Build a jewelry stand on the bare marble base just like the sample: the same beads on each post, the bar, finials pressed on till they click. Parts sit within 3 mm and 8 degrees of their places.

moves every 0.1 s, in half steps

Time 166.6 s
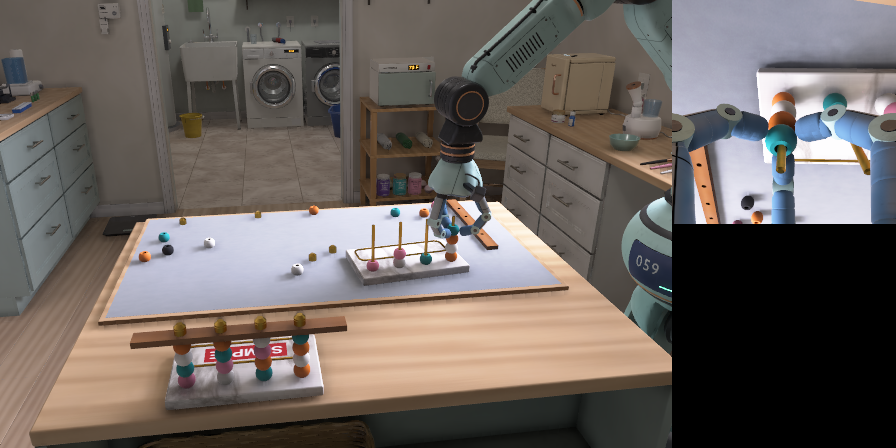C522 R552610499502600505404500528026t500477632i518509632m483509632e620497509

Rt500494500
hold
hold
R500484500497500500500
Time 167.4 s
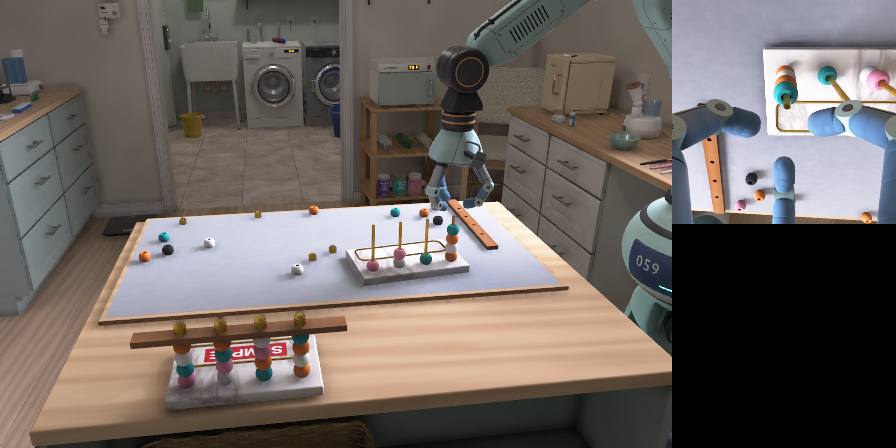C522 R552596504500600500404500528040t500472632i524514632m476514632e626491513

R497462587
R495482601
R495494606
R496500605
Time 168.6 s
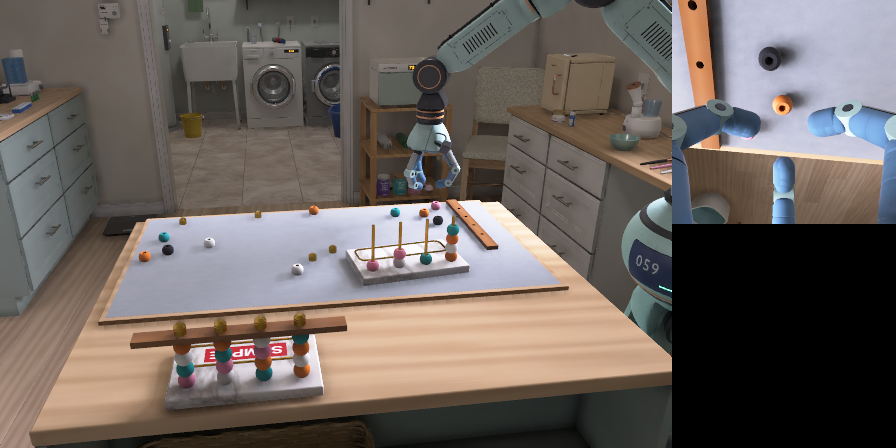C522 R550611563501600499404501528040t500472632i524514632m476514632e619499540

R500564516
R499544506
R500518500
R502504499
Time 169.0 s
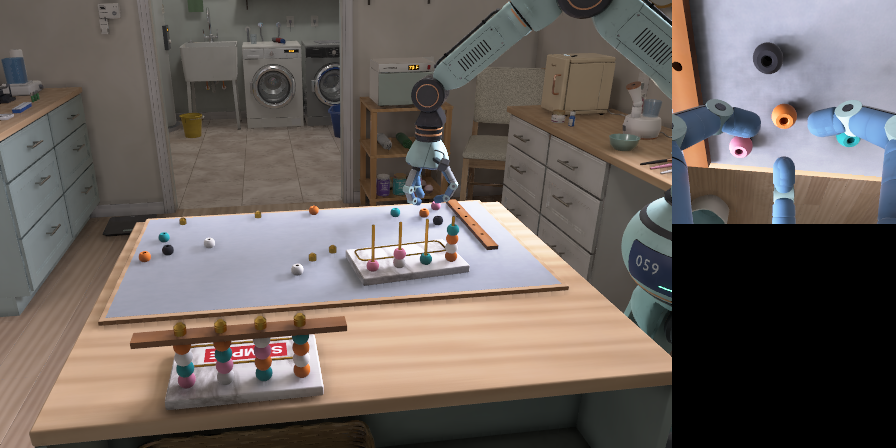C522 R549618565501600500404501528040t500472632i524514632m476514632e615503542

hold
hold
R497514502
R495530504
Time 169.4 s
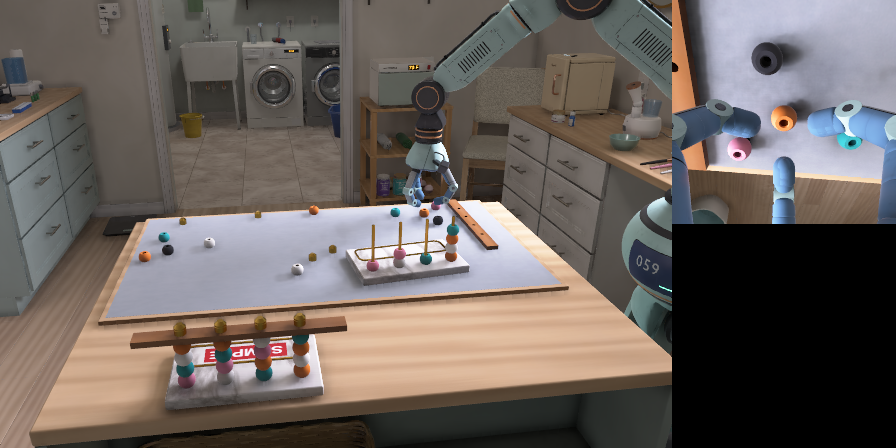C522 R549620565500600500404500528040t500472632i524514632m476514632e615504542

R497536502
R500534500
R500524500
R500516500
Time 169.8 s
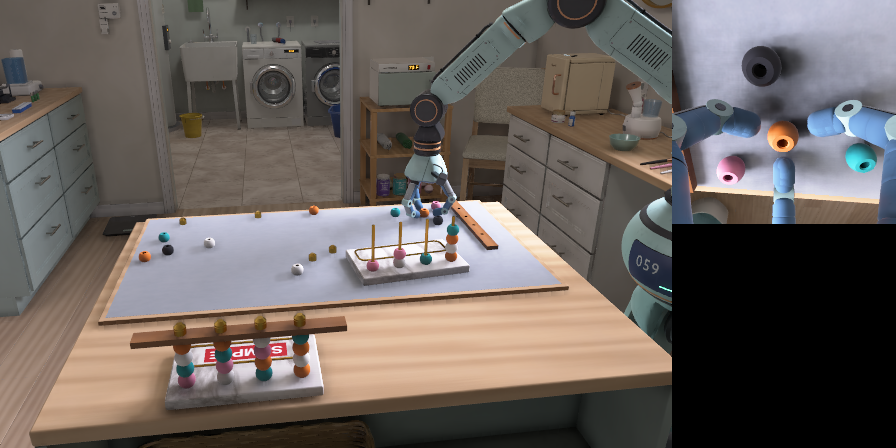C522 R549627565501600500404501528040t500472632i524514632m476514632e612508543

R500508500
hold
hold
Rt500506500i496498500m504498500
hold
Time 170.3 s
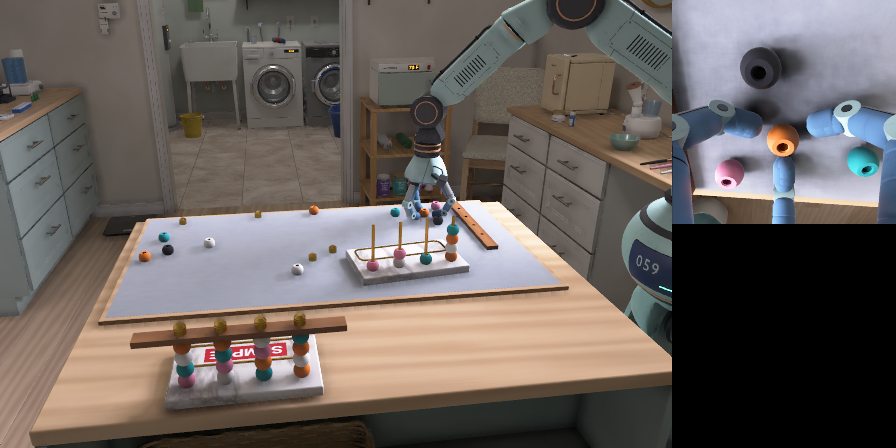C522 R549627565500600500404500528036t500475632i523513632m477513632e612508543

Ri496498500m504498500
Rt500503500i496498500m504498500
Ri496498500m504497500
Rt500502500i496498500m504497500
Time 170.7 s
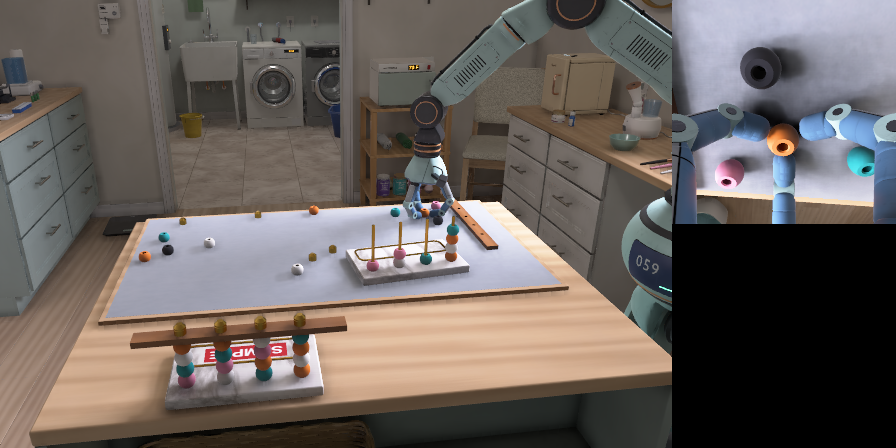C522 R549627565500600500404500528026t500479632i518510632m482510632e612508543

Rt500503500i496498500m504497500
Ri496498500m504498500
Rt500503500i496498500m504498500
Rt500499500i499499499m501500499
Rt500501498i497498497m503498497
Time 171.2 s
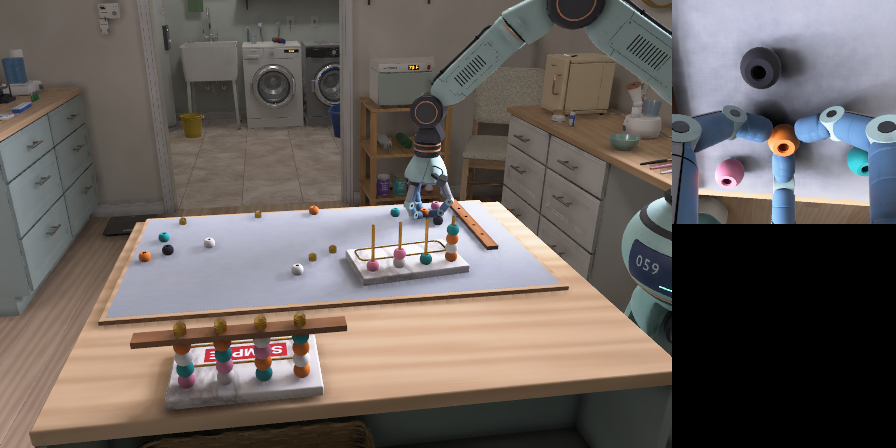C522 R549627565500600500404500528020t500481633i515509633m485509633e612508543

hold
Rt500503499i496498498m504498498
hold
R499498498498500501500
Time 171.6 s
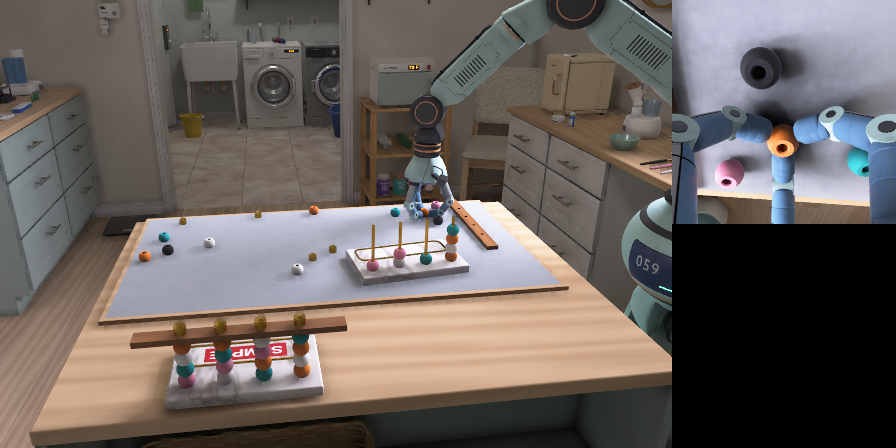C522 R549627565500600500404500528019t500482632i515508632m485508632e612508543

R498482494
R499466486
R496456462
R492454438
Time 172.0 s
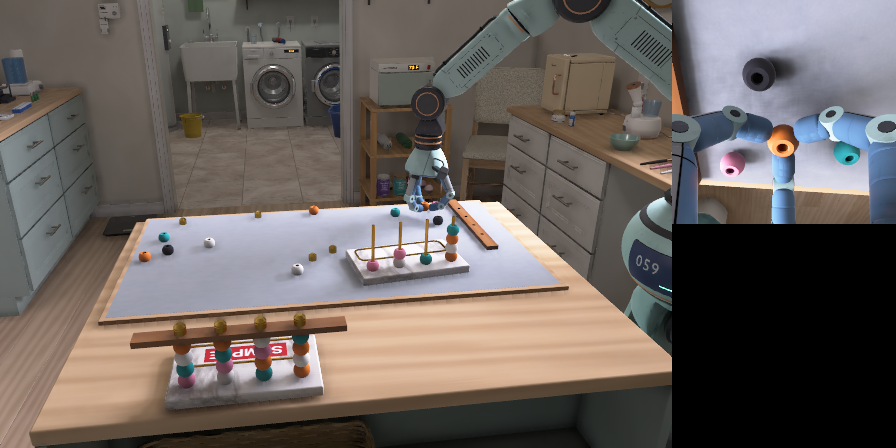C522 R548621561500600499404500528019t500482632i515508632m485508632e614504541

R488456417
R485460407
R486462402
R485462400
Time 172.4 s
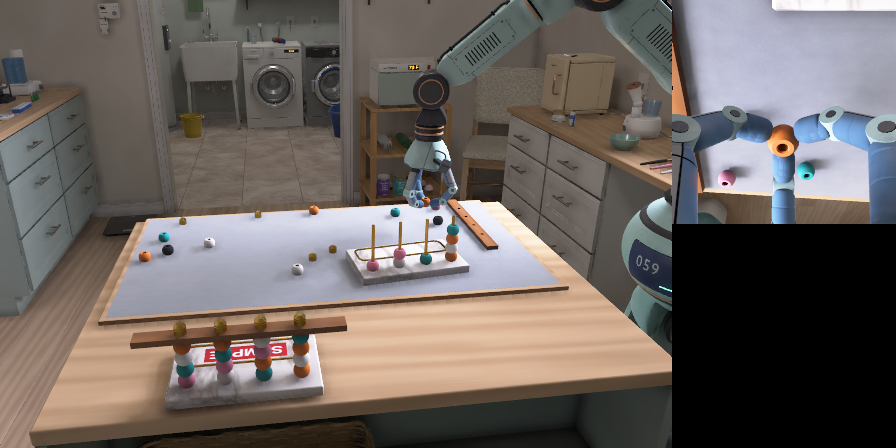C522 R546612541500600500404500528019t500482632i515508632m485508632e616500530

R486462402
R487462400
R486462402
R486462402
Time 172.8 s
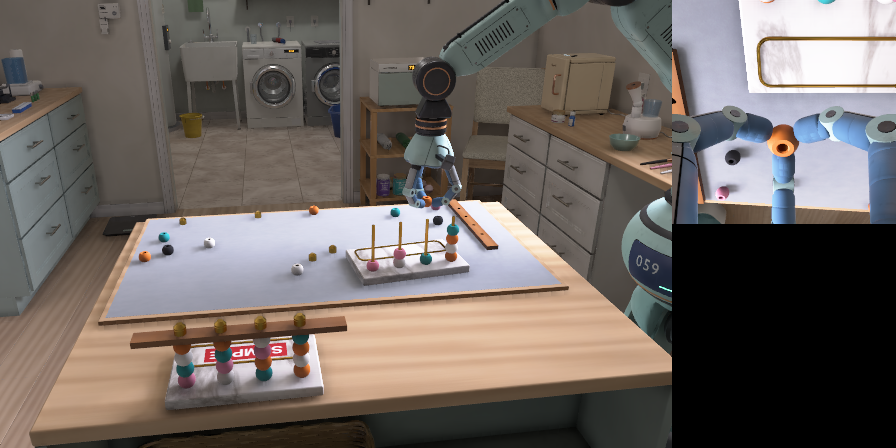C522 R542603519500600500404500528019t500482632i515508632m485508632e618498520

R487464406
R487466413
R488472427
R492480445
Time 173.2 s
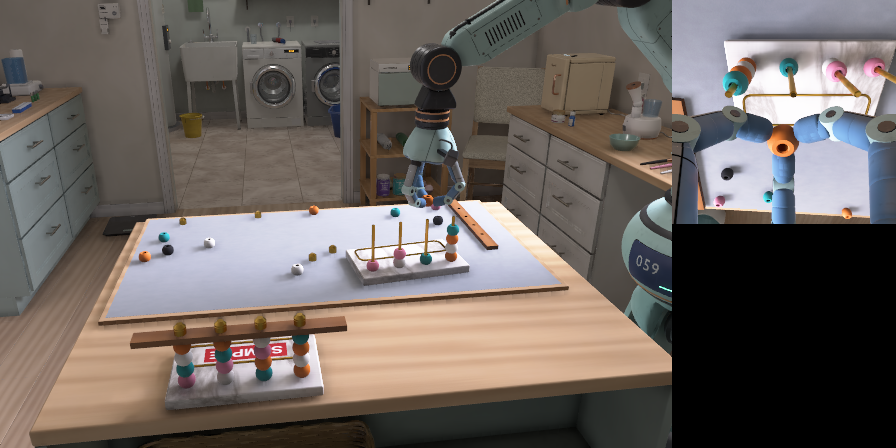C522 R540596500500600500404500528019t500482632i515508632m485508632e619498512

R495490471
hold
R500500500
hold
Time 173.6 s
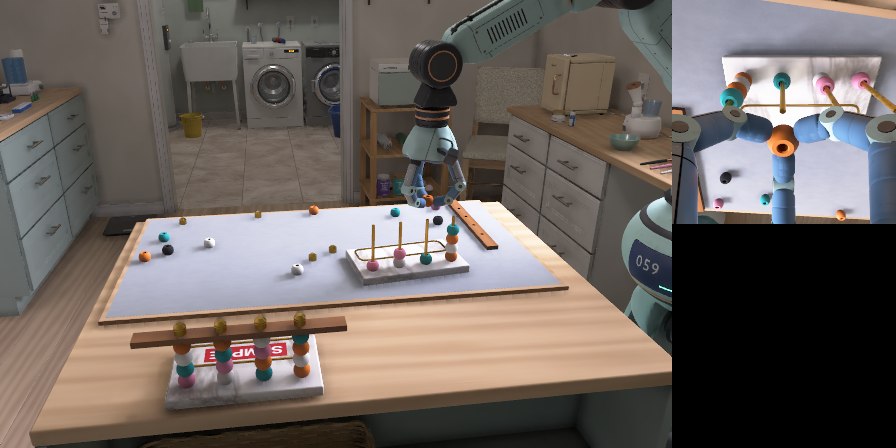C522 R539594497500600500404500528019t500482632i515508632m485508632e618499511

R502502499
R502512496
R502522493
R502524496
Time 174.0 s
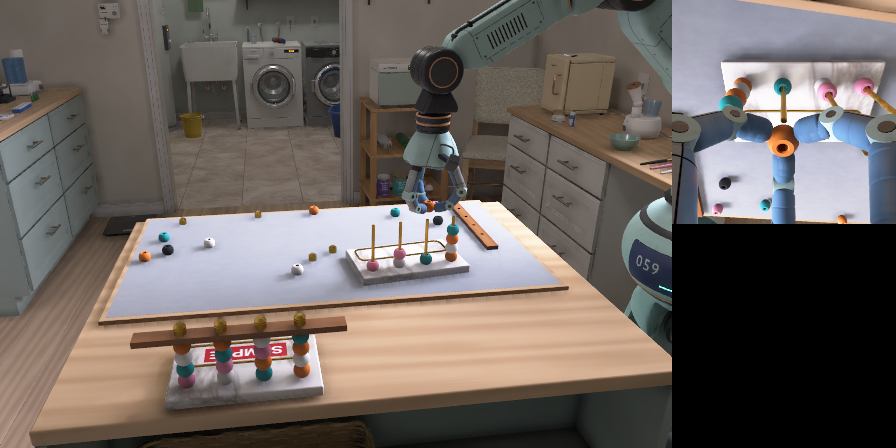C522 R540598496500600500404500528019t500482632i515508632m485508632e618499510

R502520499
R500514500
R500510500
R500512500
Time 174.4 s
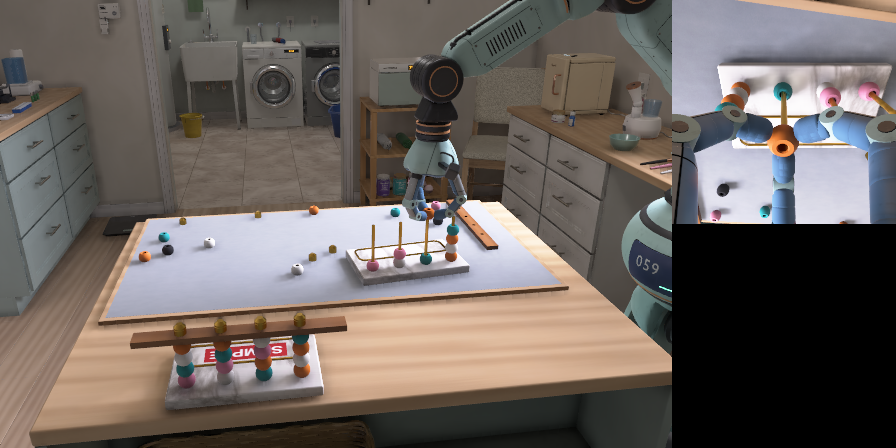C522 R540601496500600500404500528019t500482632i515508632m485508632e617500510

R500516500
R500528500
R500540500
R500546500m503497498
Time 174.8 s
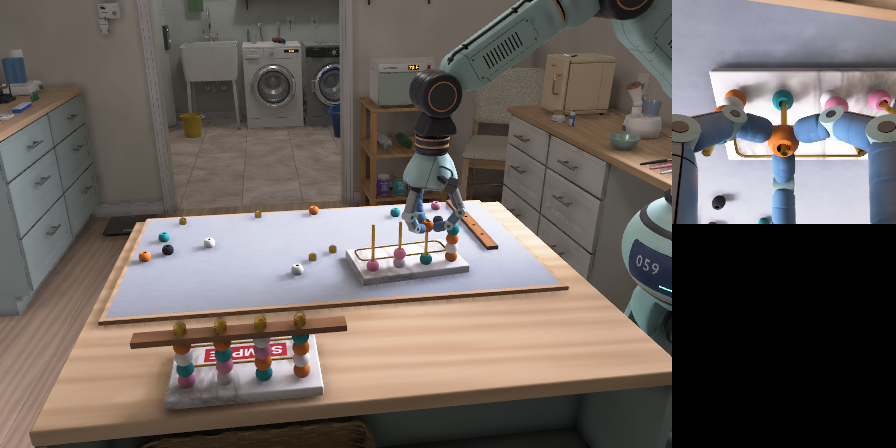C522 R540608495500600500404500528019t500482632i515508632m485508632e615503509

R500546500
R500546500
R502542499
R502532499
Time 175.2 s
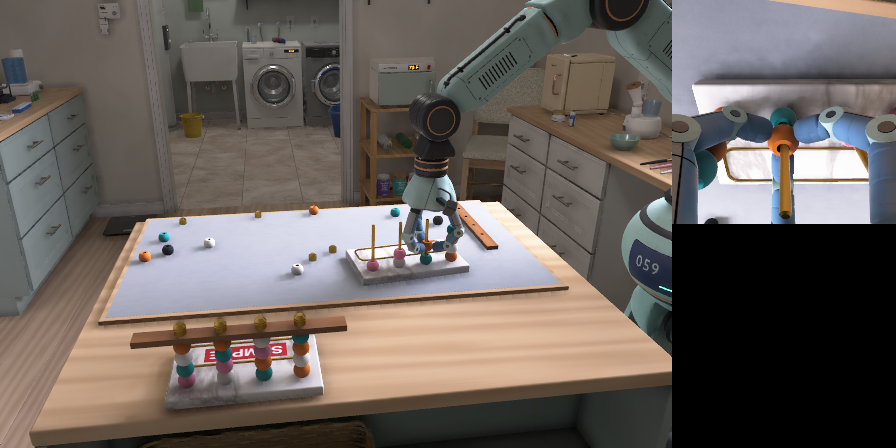C522 R540617495500600500404500528019t500482632i515509632m485508632e612507509

R500518500
R500506500
hold
hold
Rt500501499i498499499m502499499
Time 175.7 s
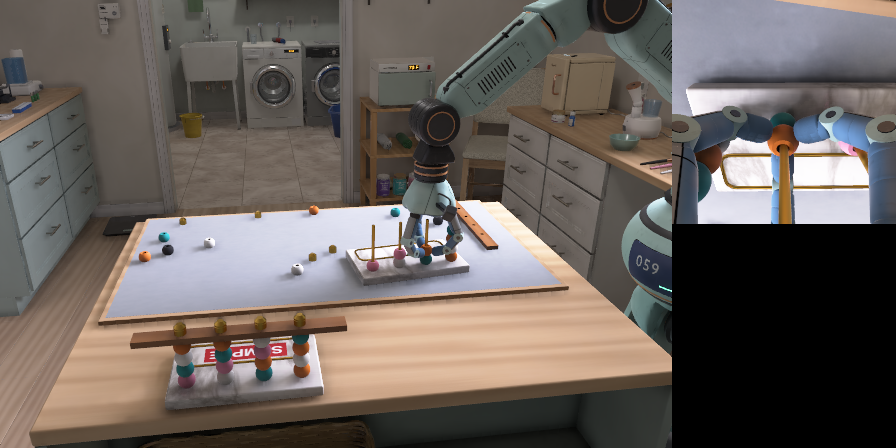C522 R540619495500600500404500528019t500482632i515508632m485508632e611508509

Rt500499500i499500500m501500500
Rt500498500i502501500m498501500
Rt500496500i504502500m496502500
Rt500490500i509505500m491505500
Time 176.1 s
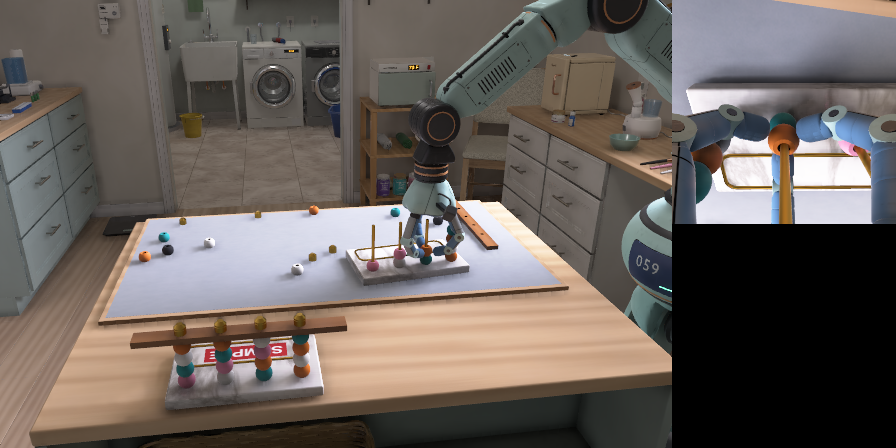C522 R540619495500600500404500528025t500478632i517510632m482509632e611508509

Rt500492500m492505500
Rm495504500
Rt500499500
R500484500
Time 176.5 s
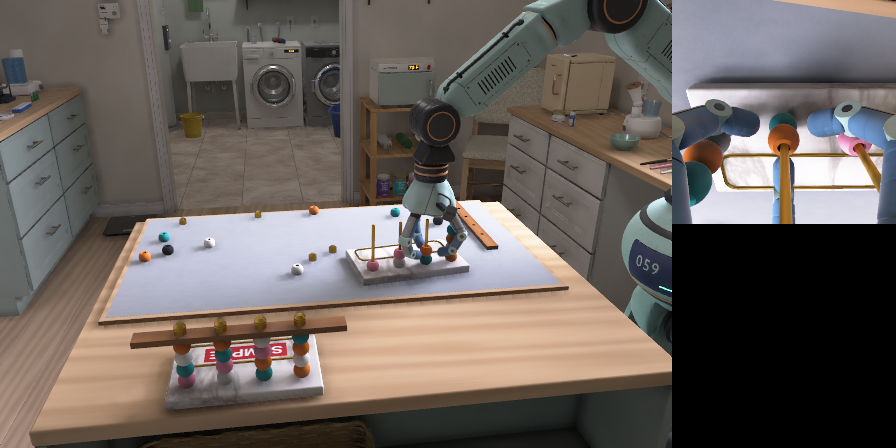C522 R540618495500600500404500528040t500472632i524514633m476514633e611508508

R500458500
R501432502
R502412506500502500500
R506408523500506500500
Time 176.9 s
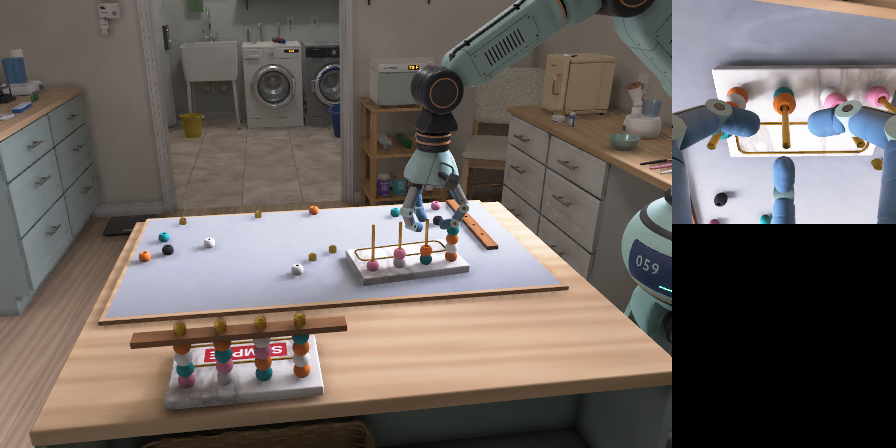C522 R540602496499600500404499529040t500472632i524514633m476514633e616502510

R512422554500512500500
R519448579500518500500
R523472597500522500500
R522490602500522497500
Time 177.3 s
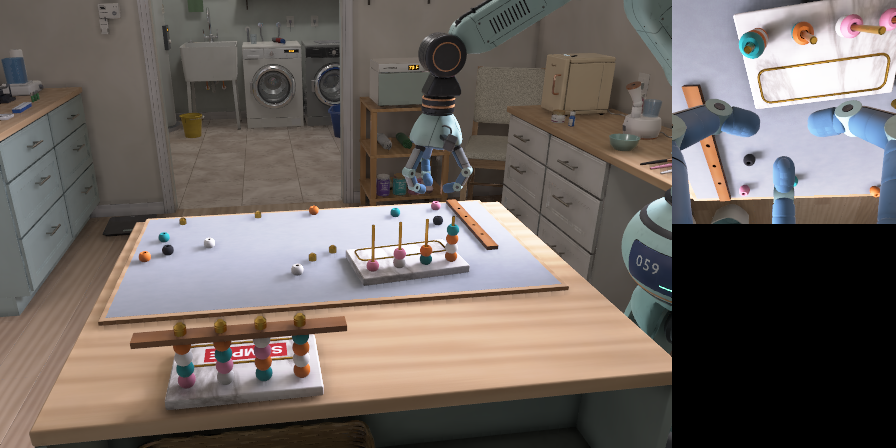C522 R544592515499600499409499542040t500472632i524514633m476514633e623493517

R524498604500522497500
R524500604502522499500
R525500605501522502500
R525502603500522500500
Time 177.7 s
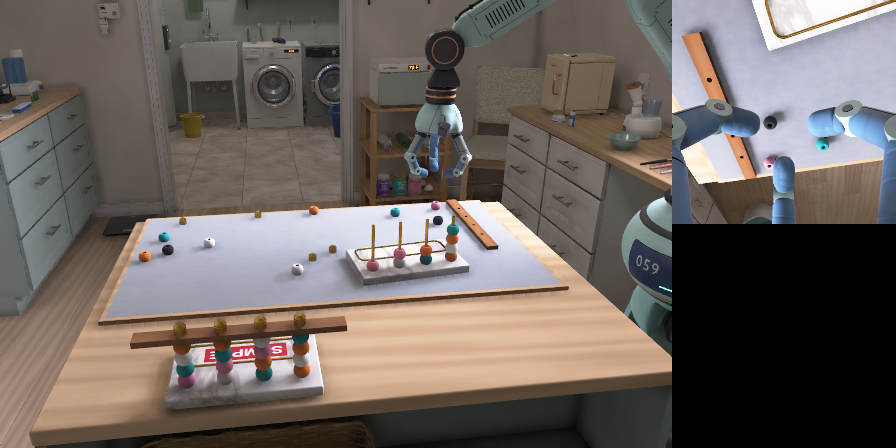C522 R550592538499600499418500557040t500472632i524514633m476514633e627490527

R524502604502522499500
R525508605502522499500
R524518601502522499500
R523534597502522499500
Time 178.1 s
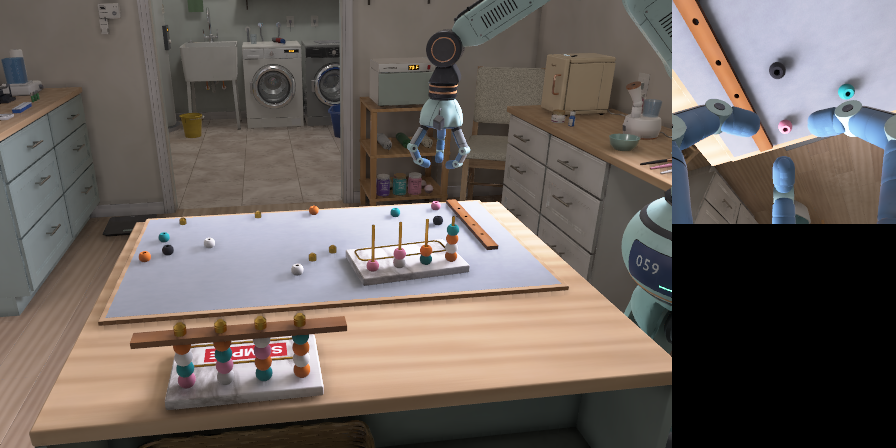C522 R555595560500600499429500570040t500472632i524514633m476514633e628490536

R521550591502520499500
R517566576501516502500
R512580554501512502500
R508578532
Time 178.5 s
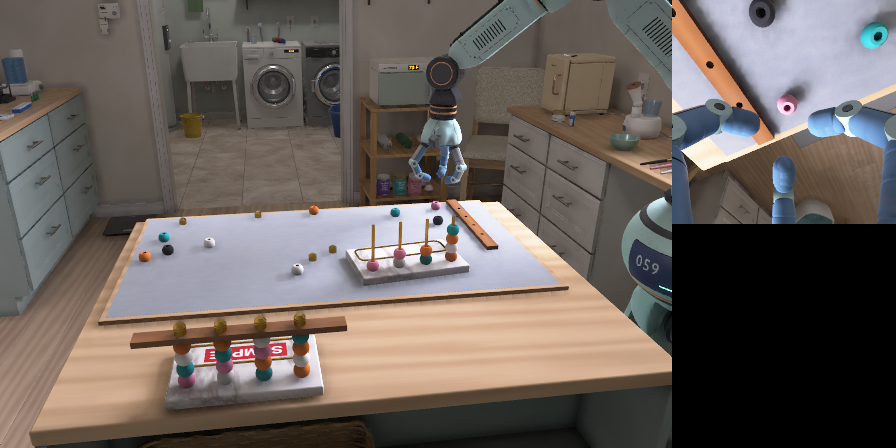C522 R558611575500600499437501577040t500472632i524514633m476514633e623496545

R501564514503504500500
R501544504
R500518500500500500500
R500504500
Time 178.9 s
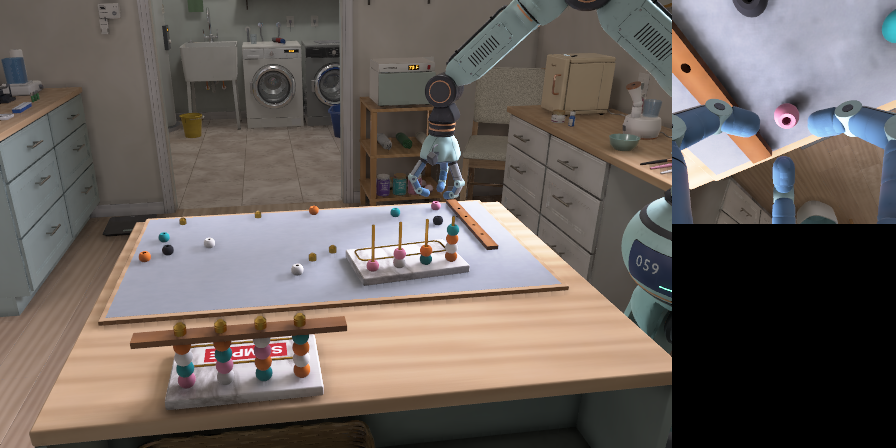C522 R558618576500600500438500578040t500472632i524514633m476514633e620500548

hold
hold
R498514501
R495530504
R495534504
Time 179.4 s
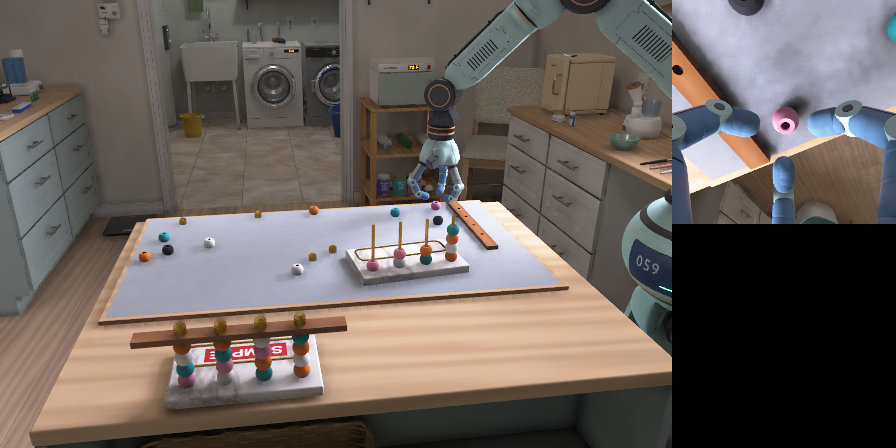C522 R558622576500600500438500578040t500472632i524514633m476514633e618502548

R498532501
R500526500501500502500
R500518500
hold
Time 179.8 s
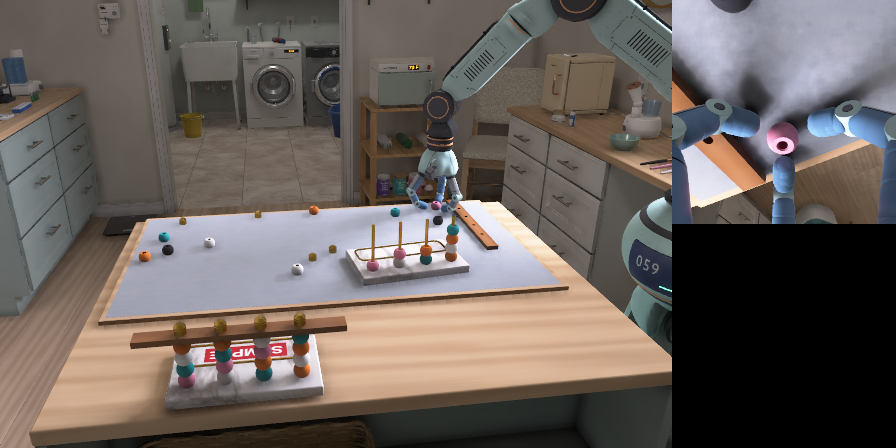C522 R558627577499600500438500578040t500472632i524514633m476514633e616505549

hold
hold
R500500500t500506500i496497500m504498500
hold
Rt500505500i495497500m504498500
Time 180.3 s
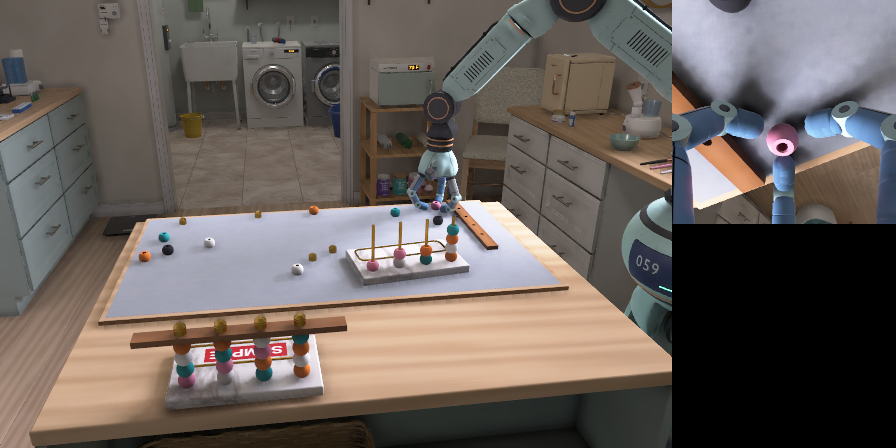C522 R558627577499600500437500578034t500476632i522512633m478513633e616505549

Rt500503500i495498500m504497500
Rt500502500i495498500m504497500
Rt500502500i495498500m504498500
Rt500503500i495497500m505498500
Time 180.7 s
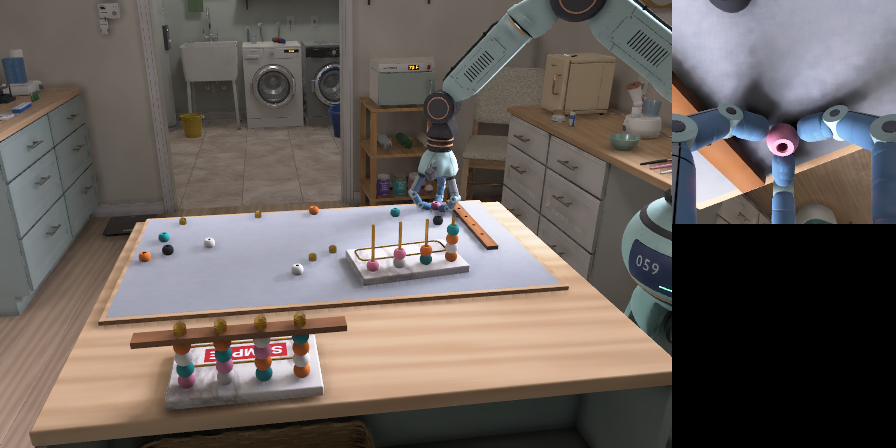C522 R558627577499600500437500578024t500479632i516510633m483510633e616505549

Rt500504500i496497500m505498500
Rt500504500i495497500m504497500
Rt500500499i498498498m502499498
Rt500501498i496497496m503498497
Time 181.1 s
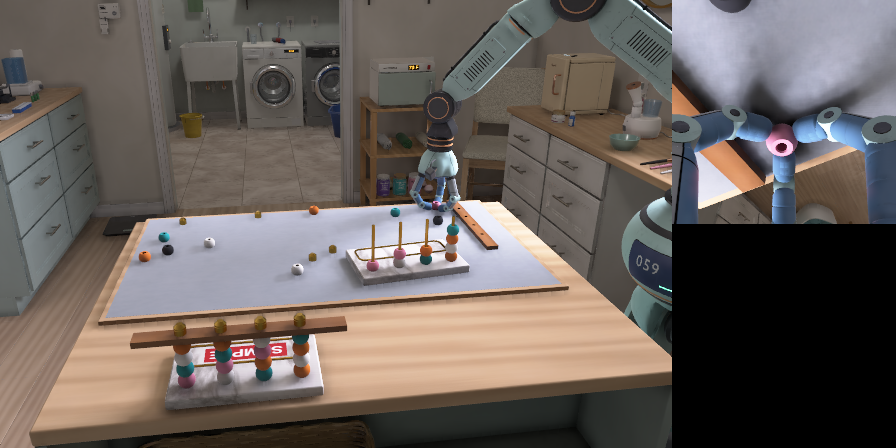C522 R558627577499600500437499578019t500481633i514508634m485509633e616505549

hold
Ri498498498
Ri498499499
R500490497
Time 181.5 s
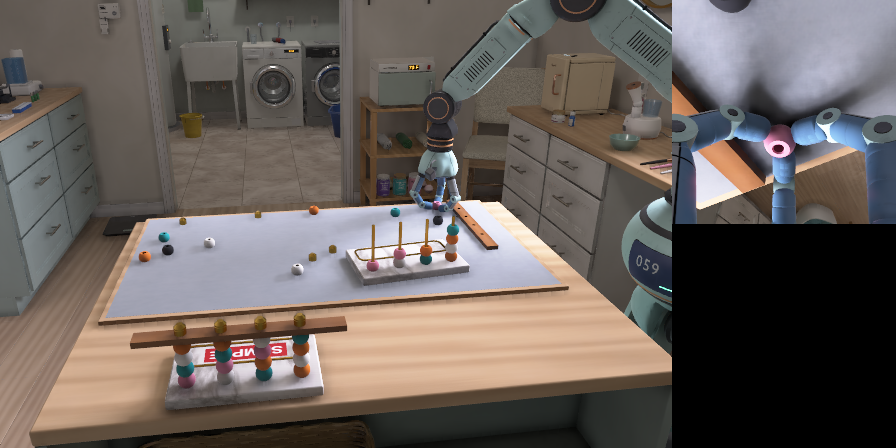C522 R558627577499600500437500578018t500480632i513508632m486508632e616505549

R498474491500498497500
R493462472500494497500
R489458447500488500500
R484458426500484500500
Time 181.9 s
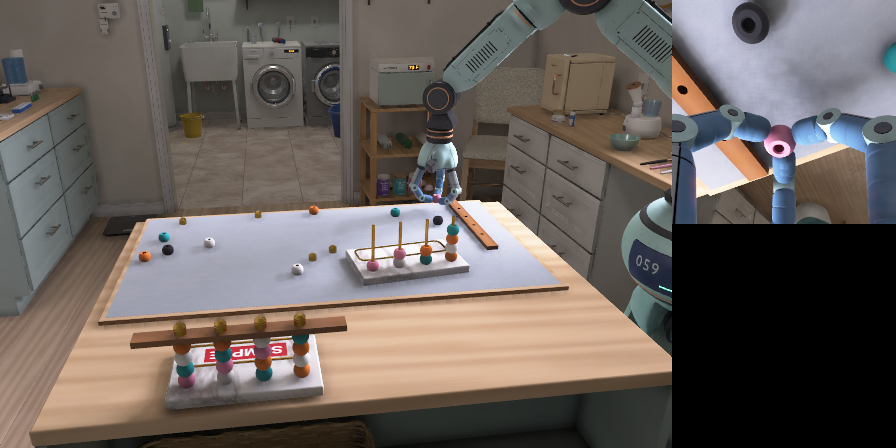C522 R556620570500600500434500575019t500480632i513508632m486508632e618501545

R479464409500482500500
R476468402499480498500
R476468399499478498500
R477468401500478500500
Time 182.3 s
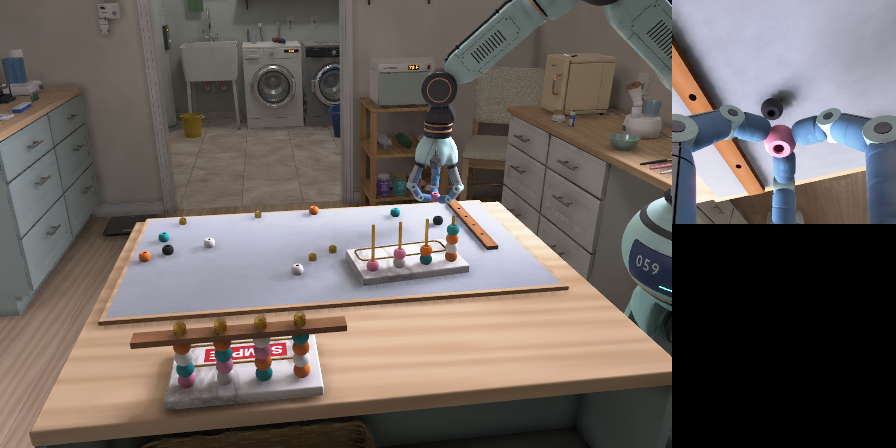C522 R552612550500600501423500564018t500480632i513508632m486508632e619497534

R476468399500478500500t500503498i499498499m501498499
R477468401499478498500
R477470401497478500500
R477468401498478501500
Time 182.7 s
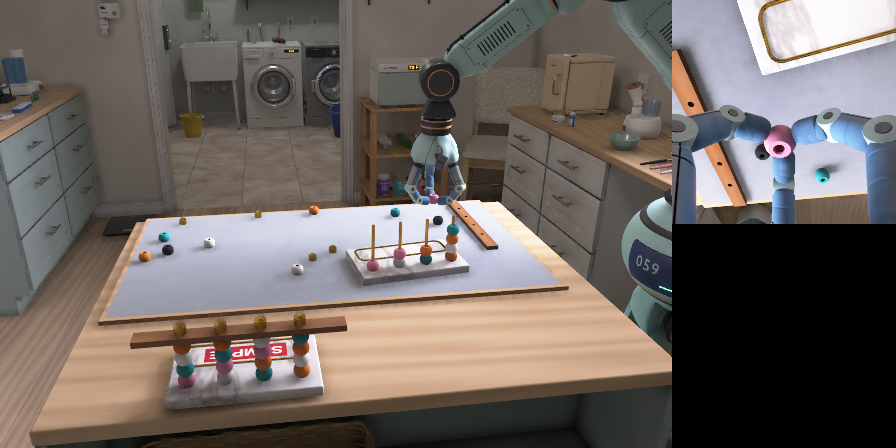C522 R546605527500600501413500550019t500480632i513508632m485508632e620496523

R477468401500478500500
R477468401499478498500
R477470406497478500500
R479474419498482501500
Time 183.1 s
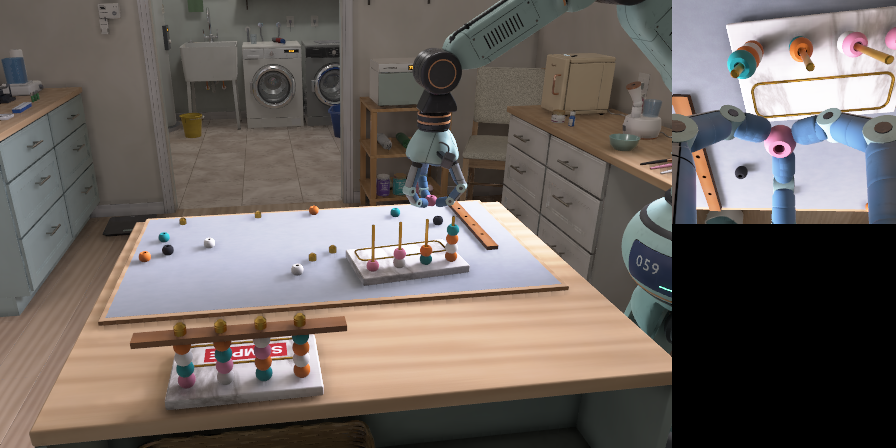C522 R541598506500600501406500535019t500480632i513508632m485508632e619497514

R486480437500486500500
R491486456500490500500
R496496482
R500500497
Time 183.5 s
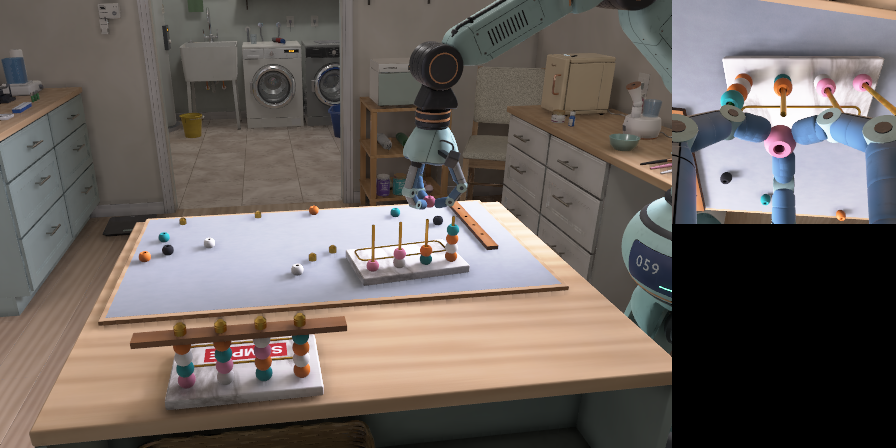C522 R539595496500600501404500528019t500480632i513508632m485508632e618499510

hold
hold
R499512498500500497500
R495522497502500493500
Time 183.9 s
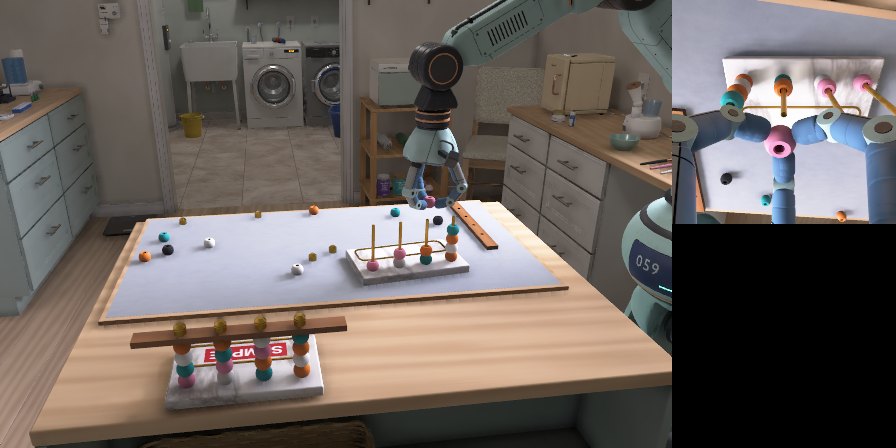C522 R539596496501600501404501528019t500480632i513508632m485508632e618500510

R495522497503500495500
R499518498
R502512499
R500510500
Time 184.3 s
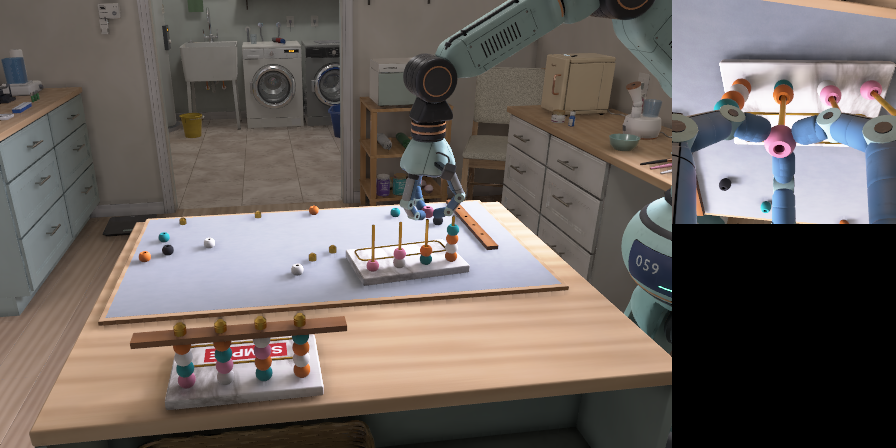C522 R539600496503600502404503528019t500480632i513508632m485508632e615503509

R500514500
R500518500
R500530500
R500542500
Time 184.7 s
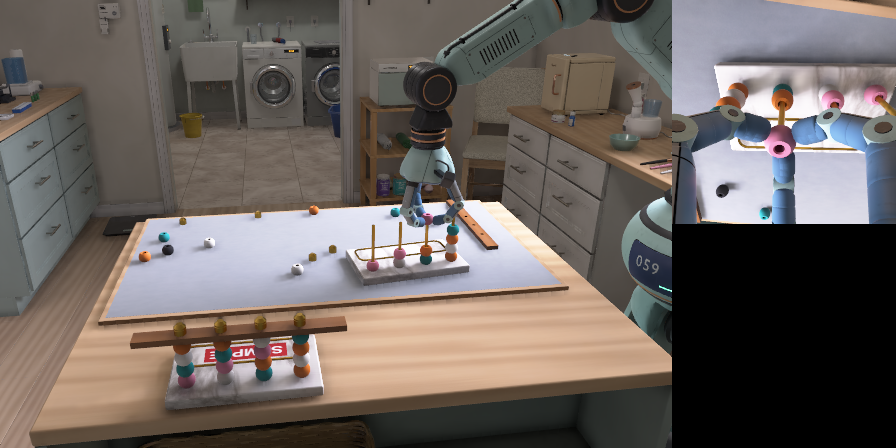C522 R539605496503600502404503528019t500480632i513508632m485508632e614504509

R500548500
R500544500
R500532500
R500518500
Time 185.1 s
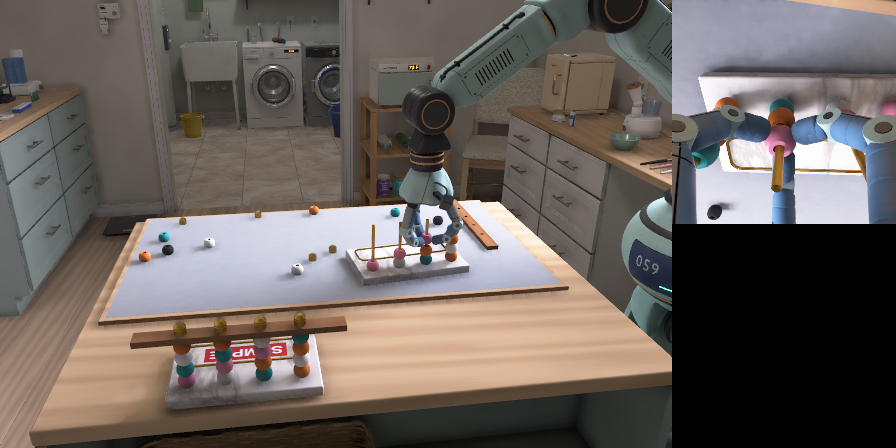C522 R539614496503600502404503528019t500480632i513508632m485508632e611508508

hold
hold
hold
Rt500501499i500499500
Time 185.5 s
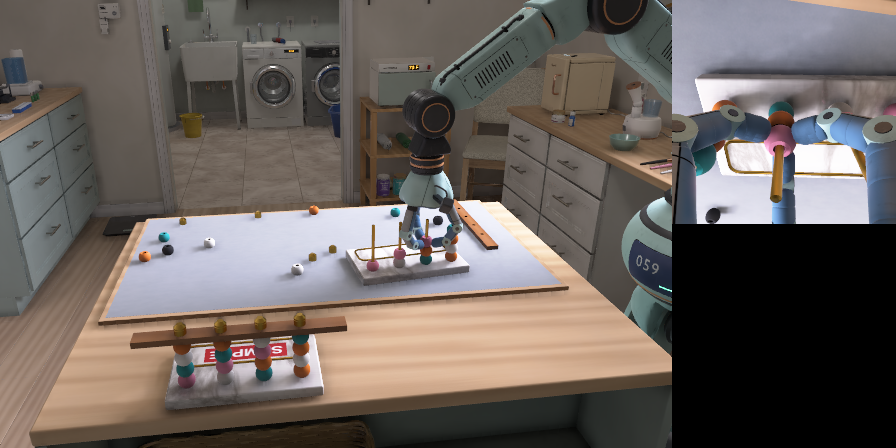C522 R539615496503600502404502528019t500480632i513508632m485508632e611508508

Rt500500501i499500500m501500500
Rt500498500i502501500m498501500
Rt500496500i504502500m496502500
Rt500491500i511506500m490505500
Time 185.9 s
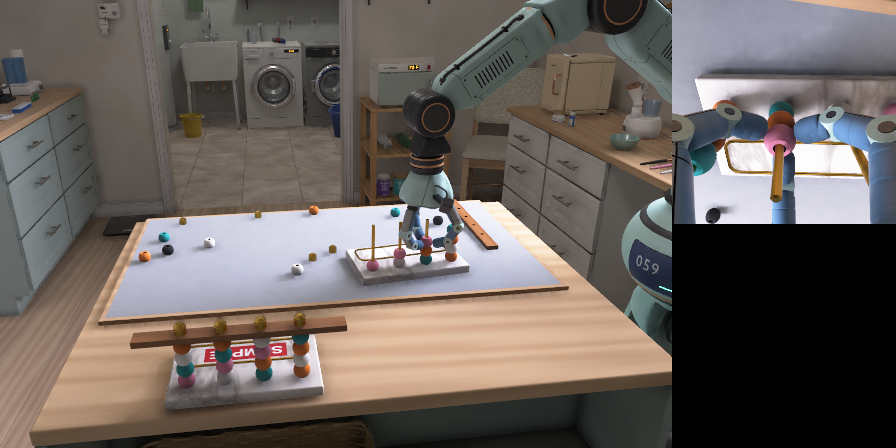C522 R539615496503600502404502528025t500477632i516509632m483510632e611508508

Rt500493500m492505500
Rt500497500
hold
R500486500498500501500
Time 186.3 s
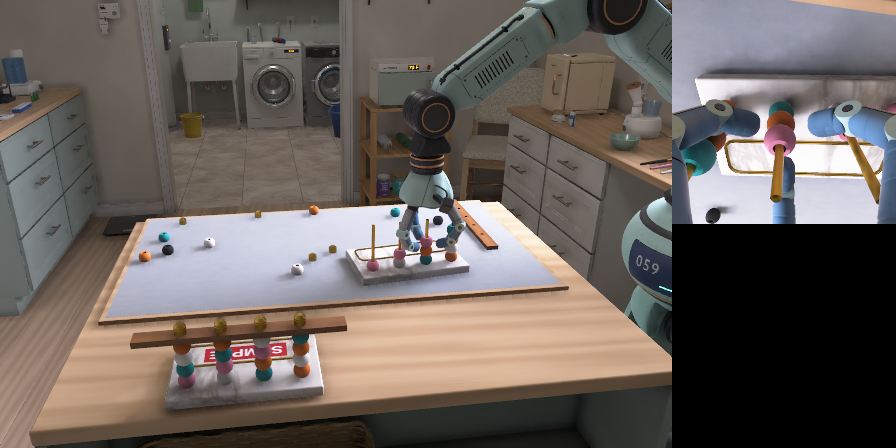C522 R539614496503600502404502528040t500472632i524514633m476514632e611508508

R500460500497500505500
R502434506495500507500
R501416514
R497420535
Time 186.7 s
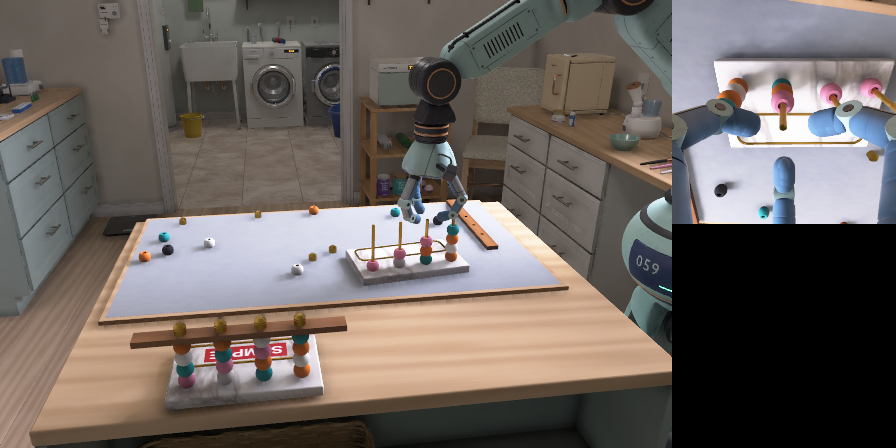C522 R539599498500600500404500528040t500472632i524514633m476514632e616501510

R494440566
R490464590
R490482600
R491494601
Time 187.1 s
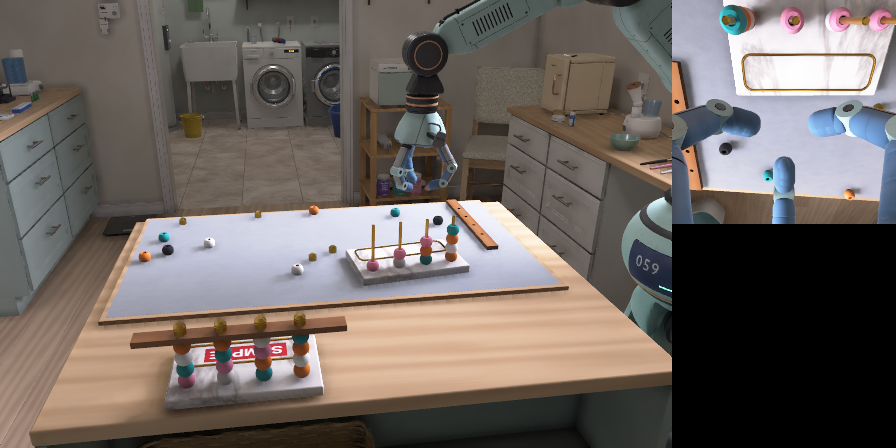C522 R537592518500600499404500528040t500472632i524514633m476514632e618498519

R491500604
R491502601
R492504603
R492512603
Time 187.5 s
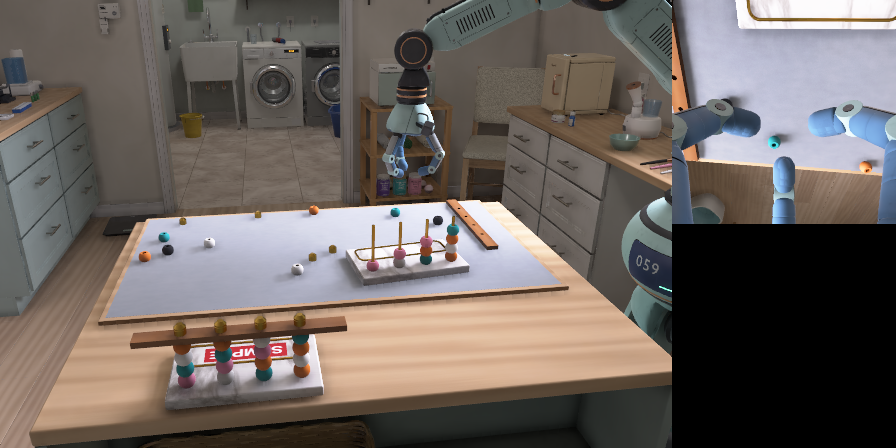C522 R535593540500600499404500528040t500472632i524514633m476514632e616500529

R490520600
R491534591
R491550586
R493566569
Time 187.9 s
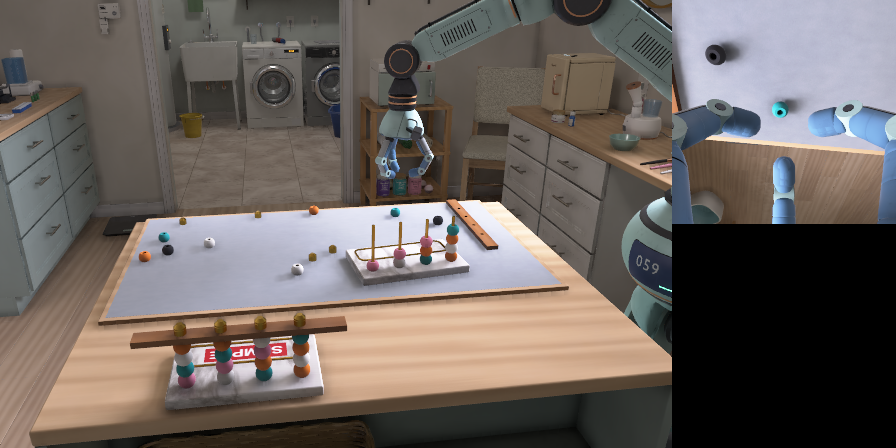C522 R533602560500600499404501528040t500472632i524514633m476514632e612506539

R496578549
R498574530
R498562514
R499544506
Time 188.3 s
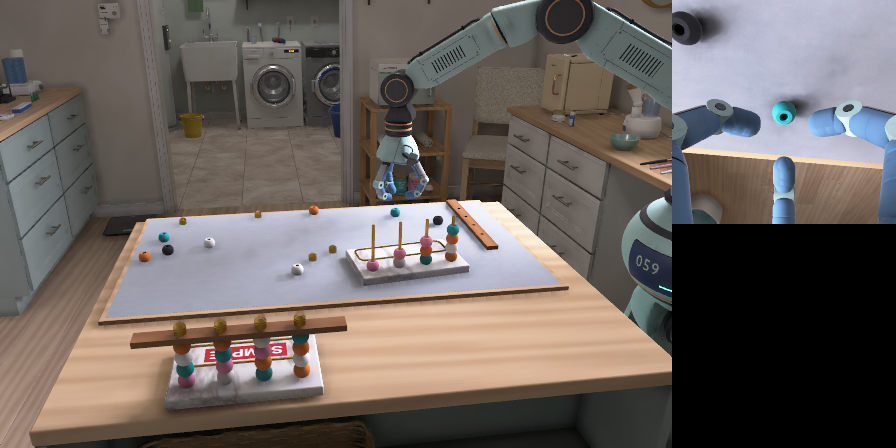C522 R533617566500600499404501528040t500472632i524514633m476514632e607515543

R501518502
hold
hold
hold
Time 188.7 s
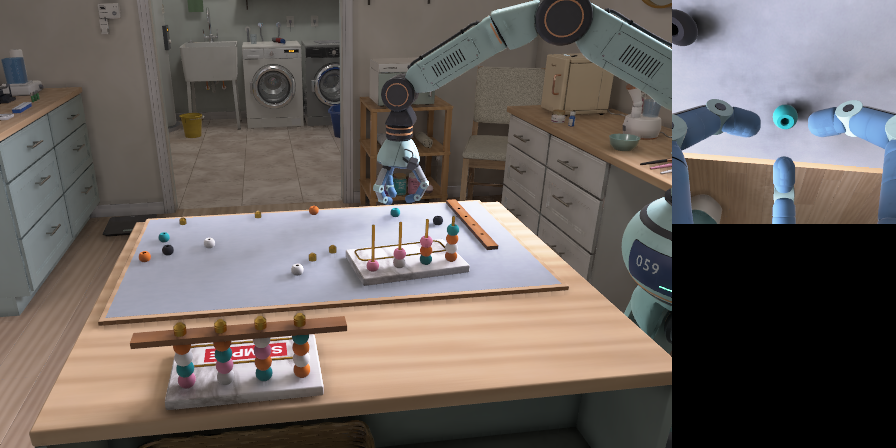C522 R533618566500600499404500528040t500472632i524514633m476514632e607516544

R495516504503500500500
R494532505
R495538504
R498534501
